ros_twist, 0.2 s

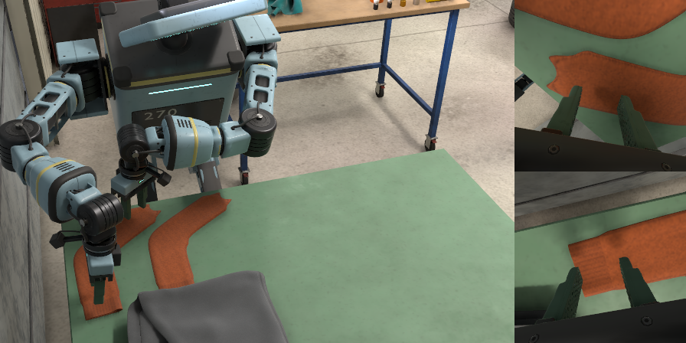R 643 -301 46, 0 -17 -98, -100 0 0, 46. L 390 -179 49, -9 -8 -99, 62 -79 1, 44. Base. Camera 1702 -267 1091, -77 24 -59, 30 95 0

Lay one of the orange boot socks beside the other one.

right_twist: {linear: {x: 0.000, y: 0.007, z: -0.044}, angular: {x: 0.00, y: 0.00, z: 0.00}}
right_gripper: {position: 0.046}
left_twist: {linear: {x: 0.002, y: -0.002, z: -0.048}, angular: {x: 0.00, y: 0.00, z: 0.00}}
left_gripper: {position: 0.044}
cmd_vel: {linear: {x: 0.000, y: 0.000}, angular: {z: 0.00}}
